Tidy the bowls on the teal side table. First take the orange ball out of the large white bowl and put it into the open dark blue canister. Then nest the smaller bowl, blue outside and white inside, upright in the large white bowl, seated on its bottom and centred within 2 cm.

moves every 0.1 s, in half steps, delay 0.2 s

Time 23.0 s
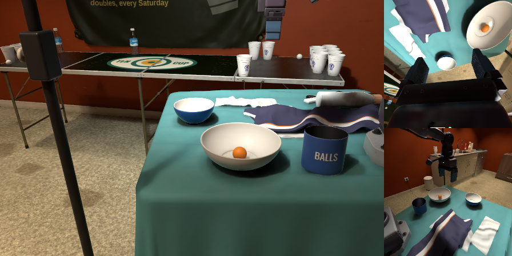C525 R561535479500600500474500403094e626467448

hold
R496508492500496500500
R487522479500492500493
R475542462500486500500
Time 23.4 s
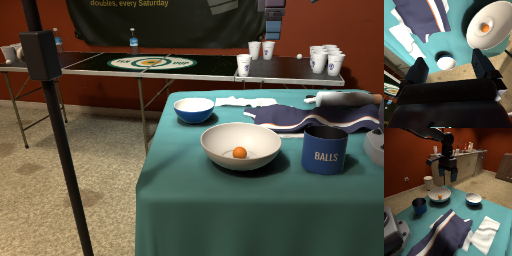C525 R561535479500600500474500403094e626467448

R464558447500480500494
R456566437500478500500
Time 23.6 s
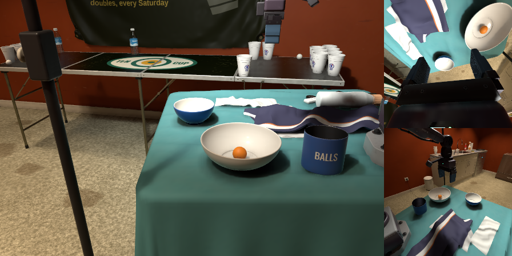C525 R559538476500600500478500402087e625467448

R455570434500476500495
R455572434500474500500
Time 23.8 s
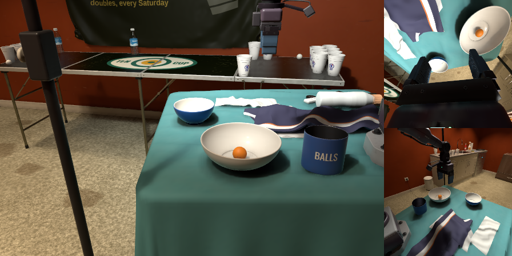C525 R554545470500600500486500401082e622469447

R455572434500474500496
R457572435499476502500
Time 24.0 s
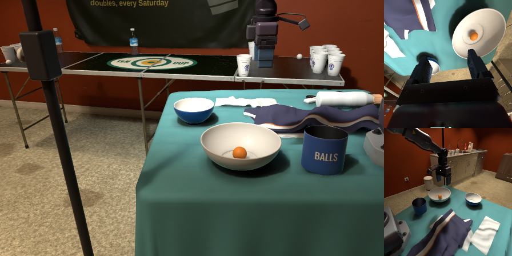C525 R550553462500600500495500400077e617471447

R458574438499478502497
R458576440500480500500
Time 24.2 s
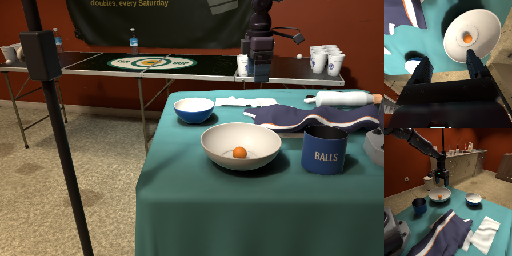C525 R545561455501600500505500400073e611475446

R461578443500482500500
R467578449499484502500
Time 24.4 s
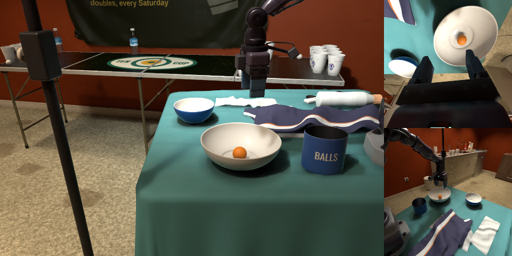C525 R541569448500600500513500401070e605479444

R473576458499488502500
R480564472
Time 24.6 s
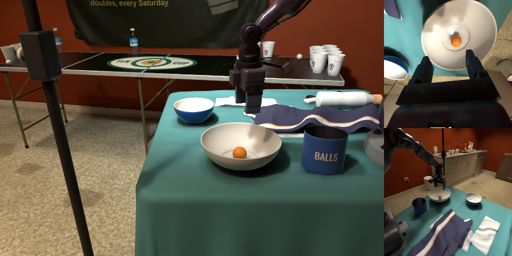C525 R537578442500600500519500402070e599484443

R487546484500498500497
R493528493500498500497
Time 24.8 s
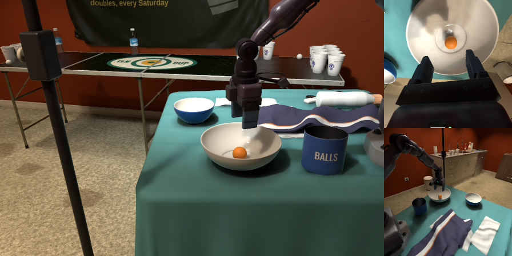C525 R534586437500600500523500403070e594490441

hold
hold
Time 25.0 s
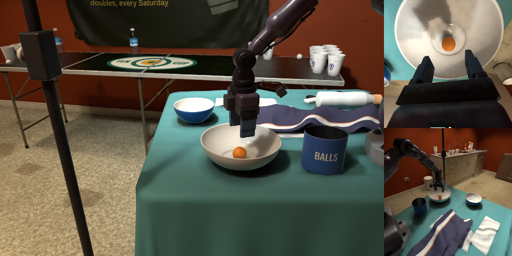C525 R533590436500600500524500403067e592494440

hold
hold
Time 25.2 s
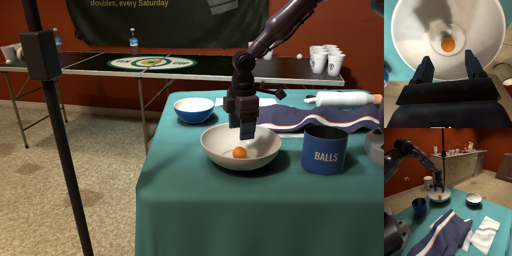C525 R533591436500600500524500403067e591495440

R500520500
R498544499
R498564499
